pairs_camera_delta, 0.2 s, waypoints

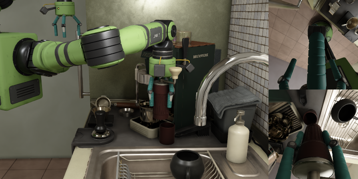R 88 40 937, 0 96 27, 72 19 -67, 52. L -297 -233 1258, 0 96 26, 90 11 -42, 102. Camera 439, 0 -96 -26

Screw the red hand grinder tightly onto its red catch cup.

R: position x=+16 y=+0 z=+1 rotation rx=-0.2 ry=+0.2 rz=-0.5 grip=-14 | L: position x=-1 y=+0 z=+0
